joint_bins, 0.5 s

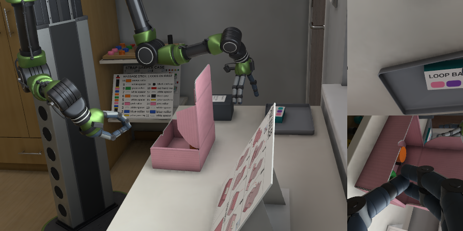R joints 17 -17 117 27 -97 -92, 387 -131 864, 23 89 -40, 3 40 91, 0, tips 0 -4 144, 12 4 147, -12 5 146. L joints 16 7 99 -31 -89 -104, 522 383 831, 16 -10 -98, -4 99 -11, 126, tips 0 75 145, 12 -74 146, -12 -74 147. Torso joints 627. Base. Camera 1384 -961 1390, -64 68 -36, 75 66 -8

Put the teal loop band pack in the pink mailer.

128 128 128 128 128 128 0 128 128 128 128 128 128 128 128 128 147 190 23 120 135 170 254 128 128 128 128 128 128 128 128 128 128 128 128 128
